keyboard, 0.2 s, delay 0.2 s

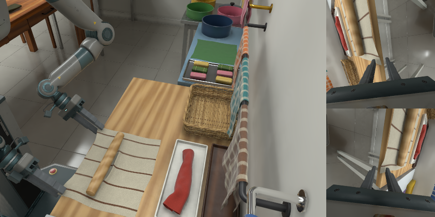R -333 794 452, 72 67 -18, 65 -74 -17, 35. L -256 796 750, 72 67 -18, -64 75 17, 36. Base. Camera 1616, 2 67 75, 100 -3 0

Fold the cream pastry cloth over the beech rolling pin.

R> a1 r4 x17 L> r4 s1 x18
